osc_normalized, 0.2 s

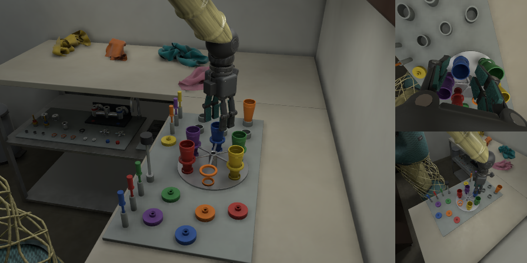R 817 -261 127, 0 0 -100, 21 -98 0, 57. Camera 392 -1030 627, 36 77 -53, 91 -42 0

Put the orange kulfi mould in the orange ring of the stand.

[0.172, 0.096, 0.071, 0.000, 0.000, 0.000, -0.02]
